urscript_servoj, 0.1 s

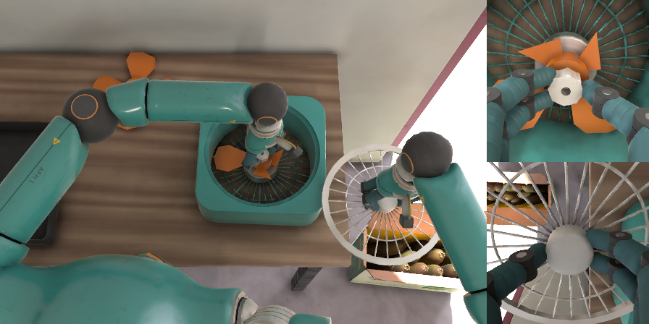R joints -43 97 81 118 -74 96 113, 340 -443 171, 0 -1 -100, -10 99 -1, 32, tips 0 -25 145, 12 23 146, -12 25 146. L joints 125 7 -77 65 -85 89 -128, 438 -194 89, -1 1 -100, -85 53 1, 20, tips 0 19 146, 12 -18 147, -12 -19 147. Torso joints 380. Base. Camera 22 -201 1156, 35 4 -94, 12 -99 0
servoj([-0.7458, 1.6938, 1.4125, 2.0610, -1.2896, 1.6724, 1.9643]) # right
rq_move(191) # right
set_thumb([0.000, -0.025, 0.145]) # right
set_index([0.012, 0.023, 0.146]) # right
set_middle([-0.012, 0.025, 0.146]) # right
servoj([2.1800, 0.1220, -1.3413, 1.1296, -1.4781, 1.5567, -2.2301]) # left
rq_move(214) # left
set_thumb([0.000, 0.019, 0.146]) # left
set_index([0.012, -0.018, 0.147]) # left
set_middle([-0.012, -0.019, 0.147]) # left
set_torso([0.380])
set_base([0.000, 0.000, 0.0000])

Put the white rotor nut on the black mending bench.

rq_move(221) # right
set_thumb([0.000, 0.006, 0.132]) # right
set_index([0.012, -0.003, 0.136]) # right
set_middle([-0.012, -0.004, 0.133]) # right
servoj([2.1850, 0.1215, -1.3486, 1.1257, -1.4682, 1.5492, -1.8229]) # left
rq_move(245) # left
set_thumb([0.000, 0.005, 0.141]) # left
set_index([0.012, -0.010, 0.144]) # left
set_middle([-0.012, -0.009, 0.144]) # left
